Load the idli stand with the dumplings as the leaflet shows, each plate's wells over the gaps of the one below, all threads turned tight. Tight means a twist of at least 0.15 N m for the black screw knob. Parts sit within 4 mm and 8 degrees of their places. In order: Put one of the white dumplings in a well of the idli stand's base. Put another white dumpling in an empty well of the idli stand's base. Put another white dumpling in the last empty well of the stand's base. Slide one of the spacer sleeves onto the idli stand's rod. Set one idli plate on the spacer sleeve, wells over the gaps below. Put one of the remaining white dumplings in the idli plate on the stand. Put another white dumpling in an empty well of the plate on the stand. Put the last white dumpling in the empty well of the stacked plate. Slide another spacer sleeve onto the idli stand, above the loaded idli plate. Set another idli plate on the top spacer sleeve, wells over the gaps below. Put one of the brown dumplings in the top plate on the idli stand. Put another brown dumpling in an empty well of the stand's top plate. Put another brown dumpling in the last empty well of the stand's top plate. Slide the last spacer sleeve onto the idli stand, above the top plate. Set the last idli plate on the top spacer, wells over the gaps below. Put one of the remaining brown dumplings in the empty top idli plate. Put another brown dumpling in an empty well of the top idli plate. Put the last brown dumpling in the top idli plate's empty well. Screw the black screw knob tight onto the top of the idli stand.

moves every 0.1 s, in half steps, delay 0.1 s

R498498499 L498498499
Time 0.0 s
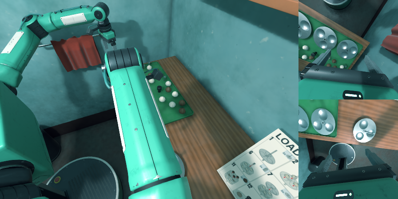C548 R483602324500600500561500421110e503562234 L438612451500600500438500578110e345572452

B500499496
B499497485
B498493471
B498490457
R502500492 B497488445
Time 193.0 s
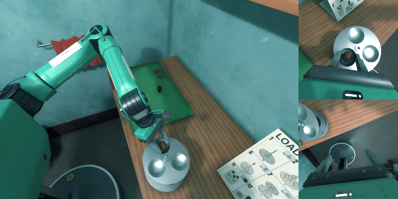C548 R485602244499600500515500401110e458562155 L508633311544585471445500416047e442572410

L472460549500496500500e455484535
L474468578500494500500e438494553
L487488596500492500500e436516558
L501510605500492500500e438528555
L508522606500492500500e439532551
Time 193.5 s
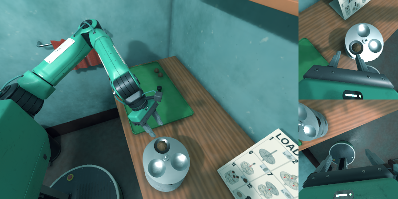C548 R485601244499600500515500401110e458562155 L503626327546585473449500414050e429571422

L510520607500492500500e439532545
L507520607500492500500e442532538
L505520606500492500500e443530534
L508520606500492500500e447528529
L508520606500492500500e451526524
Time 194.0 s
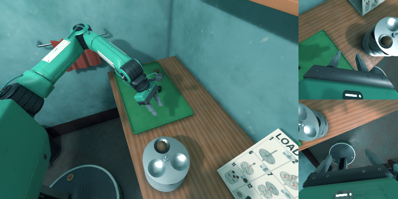C548 R485601244499600500515500401110e458562155 L506632357548585476455500411050e411579434

L508522606500492500500e454524521
L507522607502492501500
L507520607502492501500
L507518604501492498500
L507520604501492498500
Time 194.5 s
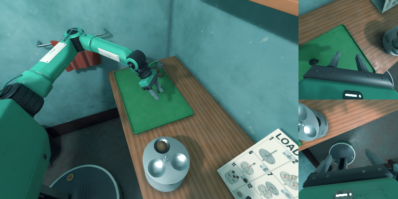C548 R485602244499600500515500401110e458562155 L509638387549585480462500408050e398586440

L508520606500492500500
L508518606500492500500e483508504
L508518606500492500500e490504502
L508518606501492498500
L508520606501492498500
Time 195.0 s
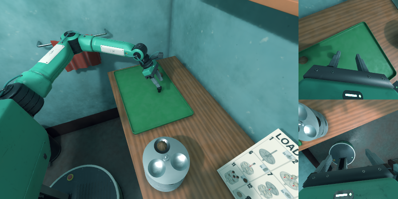C548 R485602244499600500515500401110e458562155 L512644416550585483469499405050e391590442

L508520606500492500500
L508520606500492500500
L507520604503490500500
L508518603503490500500e524504494
L509516601500492500500e536504491
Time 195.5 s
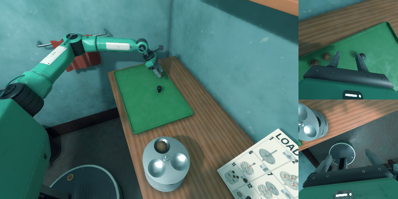C548 R485601244499600500515500401110e458562155 L514650446551585487476500403050e393594442

L507516594501494498500e536510491
L504526564501494498500
L502528533
L499516510
L497504500
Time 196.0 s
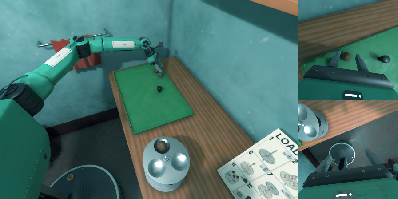C548 R485601244499600500515500401110e458562155 L516657467552585490481499402050e400596440

hold
hold
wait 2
L500496497
L499494494
hold
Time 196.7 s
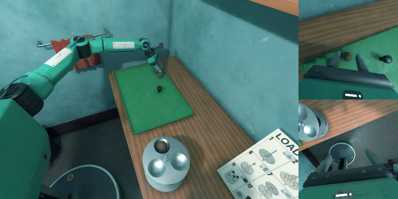C548 R485601244499600500515500401110e458562155 L516658467552585490482500402050e400596440

L498496496
hold
hold
L498512499
L498528499
L500536497
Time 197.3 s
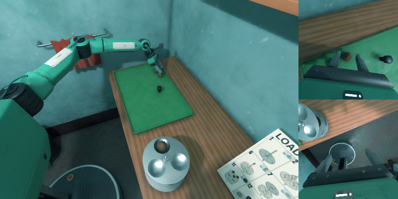C548 R485601244499600500515500401110e458562155 L516660466552585490482500402050e400597440

L500534497
L497528497
L497522497
L498512499
hold
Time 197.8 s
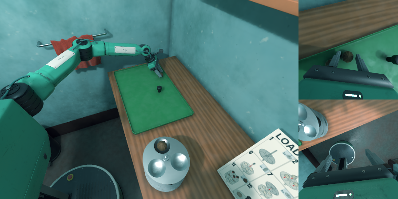C548 R485601244499600500515500401110e458562155 L516669466552585490481500402050e401600440

hold
L497496497502500501497
L497496497
L500496497500500500497
hold
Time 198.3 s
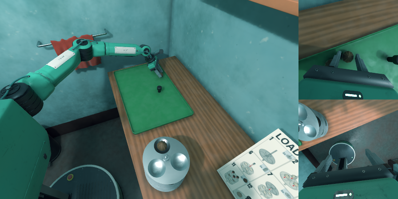C548 R485601244499600500515500401110e458562155 L516669466552585490482500402044e402600440

L498496499500500500497
L497496497
L497496497500500500497
hold
L498494499501500498497
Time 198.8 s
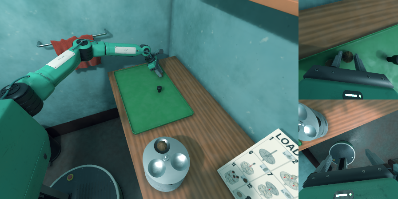C548 R485601244499600500515500401110e458562155 L516669466552585490481500402039e402600440

L500476497
L499452494500500500500
L499430479500500500497
L500422459
L501434433e482470503
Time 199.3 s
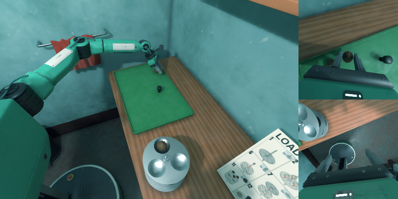C548 R485601244499600500515500401110e458562155 L517658464552585490482500402036e400597440

L502456410500500500497e487474503
L504470399
L503474396
L500474396
L500476396499500502497
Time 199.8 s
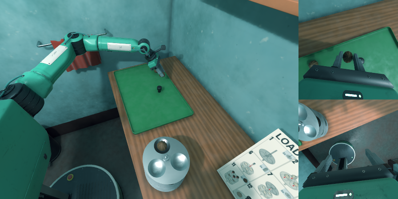C548 R485601244499600500515500401110e458562156 L518648439552585491482501402034e395591441

L503474396e518484494
L503476396e522480492
L505476397e526478491
L505476397500502500497
L502474398
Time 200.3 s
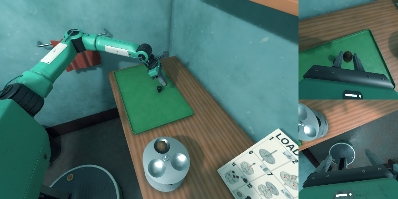C548 R485602244499600500515500401110e458562156 L519642411552585491482500402033e398587440

L502474398500500500500
L502474398
L503474396e548472477
L503474396e550470474
L502476398e553474471
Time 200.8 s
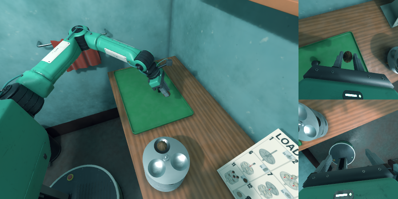C548 R485602244499600500515500401110e458562156 L520636383552585490482500402032e409581436

L502476398e557474466
L504474399e558472462
L504476399e559470458
L504476399
L502474398
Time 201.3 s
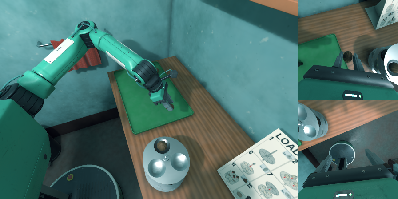C548 R485602244499600500515500401110e458562156 L521630355552585490482500402032e423573426

L502476398
L504474399e558472439
L502476400e555472437
L504476399e555474431
L504476399e553476427
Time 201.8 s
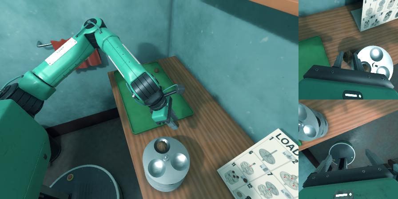C548 R485602244499600500515500401110e458562156 L522624327551585490482500402032e439566411

L504474399
L502478400500500497500
L500498409
L500520425
L500532456e527510458
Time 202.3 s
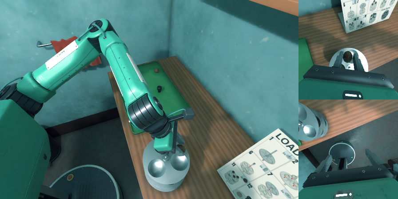C548 R485602244499600500515500401110e458562156 L523621300552585490482500402032e452561391

L500536484
L497522500
hold
hold
L497498500
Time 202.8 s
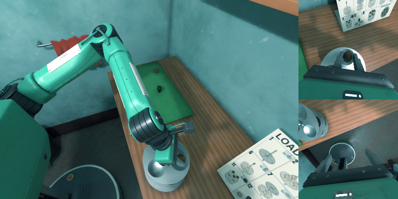C548 R485602244499600500515500401110e458562155 L523627297552585490481500402032e455563386

hold
hold
L497498503
L496500505
L496500505
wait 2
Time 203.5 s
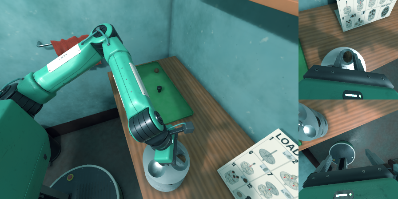C548 R485602244499600500515500401110e458562155 L523627297552585490481500402032e455563386

L497512500
L497526500
L499530502
L499526502500500500504
L497514500
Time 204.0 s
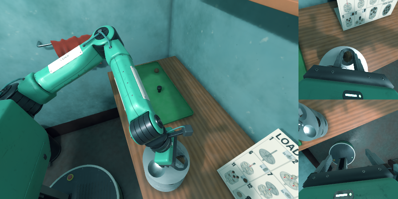C548 R485602244499600500515500401110e458562155 L523632297552585490481500402032e456565386

L497502500500500500503
hold
L497498503500500500508
hold
L499494502
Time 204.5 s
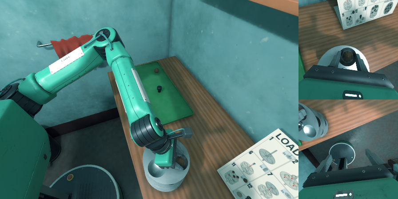C548 R485602244499600500515500401110e458562155 L523634297552585490481500402047e457566386

L499476502
L496458507500500500503
L492458540500496500500e477480528
L490470575500494500500e464486553
L490492596500494500500e458502569
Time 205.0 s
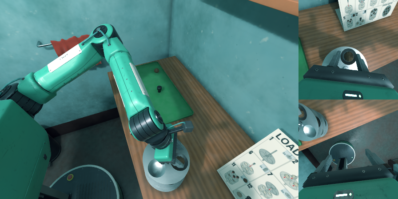C548 R485602243499600500515500401110e458562155 L523627300552585491483500402050e454563389

L491508604500494500500e457516574
L490516606500494500500e454520574
L488518605500494500500e451522571
L488518605500492500500e448522566
L490516603500492500500e446524562
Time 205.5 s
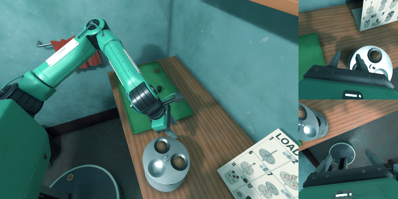C548 R485602244499600500515500401110e458562155 L521629328553585494488500401050e441566409

L490516606500494500500e444524558
L488516605500494500500
L490516603500494500500
L491516604502494501500
L491516604502494501500e443520541
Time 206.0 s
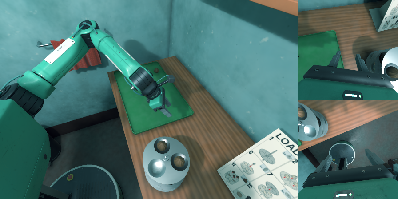C548 R485601244499600500515500401110e458562155 L519634357553585497494500400050e425573425

L490516603500492500500e445520535
L490514603500492500500e443522534
L490516603500494500500e447524529
L490516603500494500500
L490516603500494500500
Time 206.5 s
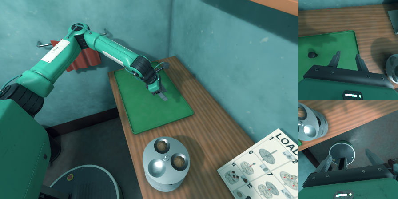C548 R485602244499600500515500401110e458562155 L517638386553585500500500400050e408579435

L490514603500494500500
L491516604500492500500
L490516603501492498500e467516512
L490514603501494498500e472510508
L490514603500494500500
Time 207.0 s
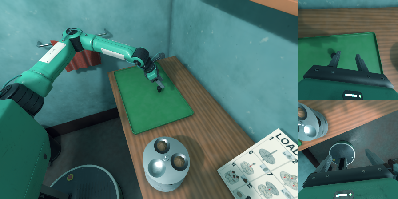C548 R485601244499600500515500401110e458562155 L514643415553585503507500400050e396586440

L490516603502494501500
L490516603502492501500
L491514602501492498500
L491514602501494498500
L490514603500494500500e503504500
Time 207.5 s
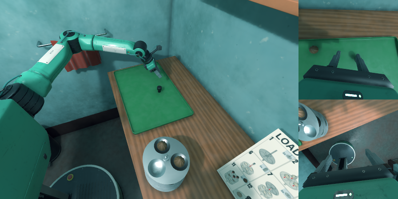C548 R485601244499600500515500401110e458562156 L512648443552585507513500401050e390590442

L491514604500492500500e510500498
L491514602501492498500
L491514599501494498500
L490514590500494500500
L494522560
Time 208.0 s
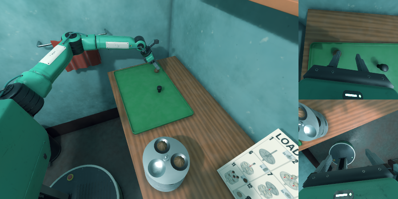C548 R485602244499600500515500401110e458562155 L510653472552585509519499402050e391592442

L496526530503498500500
L498516509
hold
hold
hold
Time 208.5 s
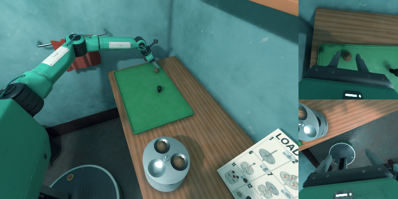C548 R485601244499600500515500401110e458562155 L509658481552585511520500402050e394594441

hold
hold
L498496496
L499494494
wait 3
L498512499
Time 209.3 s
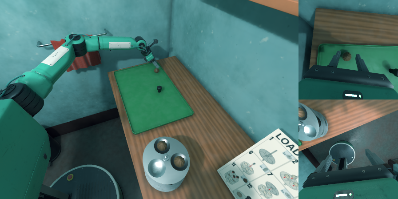C548 R485601244499600500515500401110e458562155 L509658481552585511520500402050e394594442

L498528499
L500536497
L500534497
L497530497
L497522497
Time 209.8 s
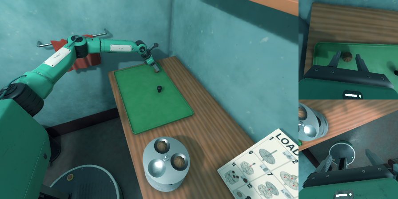C548 R485601244499600500515500401110e458562155 L510666481552585511520500402050e396596441

L497512497
hold
hold
L498496499500500500497
hold
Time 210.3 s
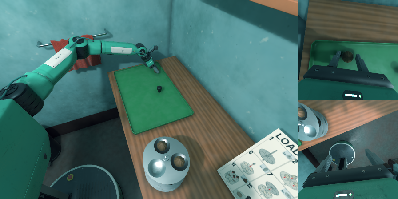C548 R485601244499600500515500401110e458562155 L510669481552585511520500402050e397597441

hold
L497496497500500500497
hold
L498496499500500500497
hold
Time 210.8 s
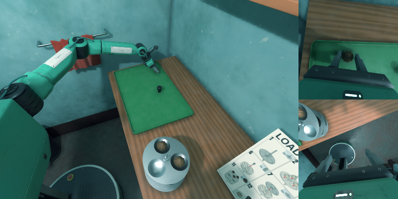C548 R485601244499600500515500401110e458562155 L509669481552585511520500402044e397597441

L500498497500500500497
hold
L497498497500500500497
hold
hold
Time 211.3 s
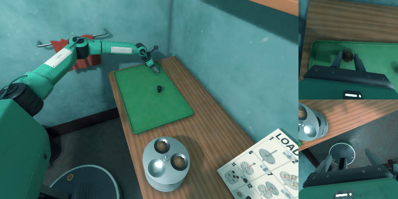C548 R485601244499600500515500401110e458562155 L510669481552585510520500402038e397597441

L498496499500500500497
hold
L500492497
L500474497501500498497
L498450493
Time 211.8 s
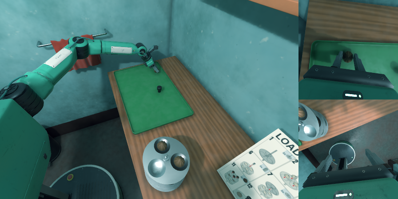C548 R485602244499600500515500401110e458562155 L510668481552585510520500402036e397597441

L496428476500500500500e487472503
L496420452
L494436422500502500497
L491460404
L492472394500502500500
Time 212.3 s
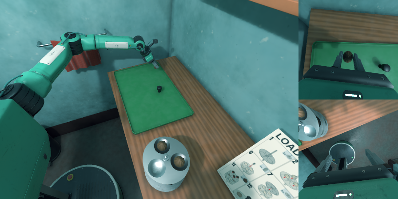C548 R485601244499600500515500401110e458562155 L509652468552585510520500402034e390592442

L491476391500504500500
L491476391e492492501
L491476391e498484499
L491476391500502500500
L490478390
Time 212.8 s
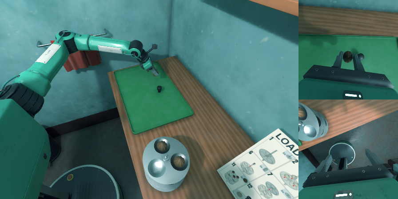C548 R485602244499600500515500401110e458562156 L506646439552585510518500402033e384590443

L491478391499502502500
L491476391499504502500
L490476393
L490476393e533476491
L490478393500502500500e541470488
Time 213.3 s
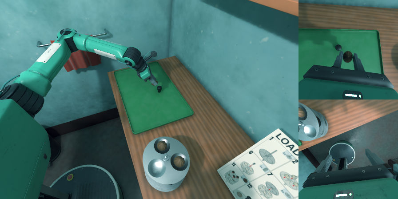C548 R485602244499600500515500401110e458562156 L504640410552585509516500401033e388587442

L491476391
L491476391500504500500
L492476394
L490478396e560466475
L490478393e565462468
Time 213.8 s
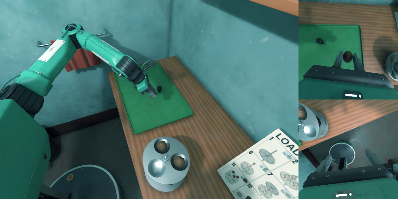C548 R485602244499600500515500401110e458562156 L502634381553585508514500401033e401580438

L490476393500502500500e569466464
L490476393500504500500e569462458
L490476393
L492476394
L492478394500502500500e571464442
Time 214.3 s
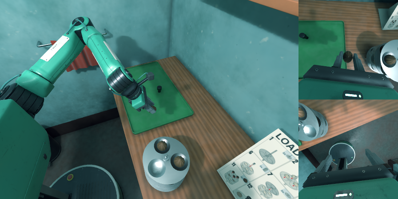C548 R485602244499600500515500401110e458562156 L500628352553585507512501401033e419569428

L490478393e571462434
L490476393498504499500e567464426
L492476394e563468425
L490476396e561470418
L492476394500502500500e558472415
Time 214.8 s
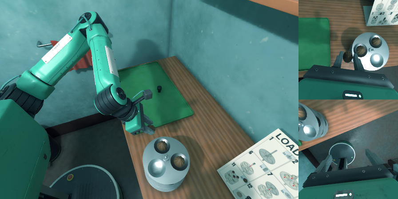C548 R485602244499600500515500401110e458562156 L498623322553585506510500401033e437559409

L492478394e553474411
L495484397500502500500e548480408
L507504410500504500500e545496418
L523524428e542514431
L530534460e532524459
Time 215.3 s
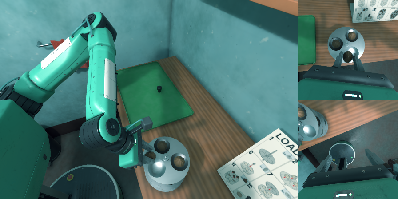C548 R485602243499600500515500401110e458562156 L498621295553585505508501400033e451553384

L526532488e520524485
L513520503e510516498
hold
hold
hold
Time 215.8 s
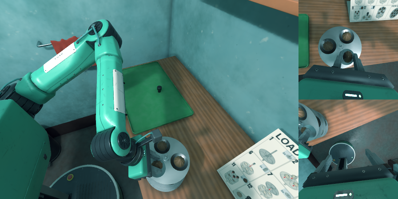C548 R485602244499600500515500401110e458562156 L503627292553585505508500400033e456557378

hold
hold
hold
L496500505
L495500506
hold
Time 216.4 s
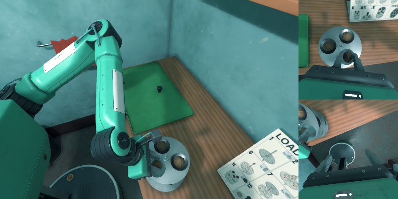C548 R485602244499600500515500401110e458562155 L502627292553585504508500400033e456557379

hold
L499498502
L499500502
L499514502
L500526500
L500530500
L497524500498500499504
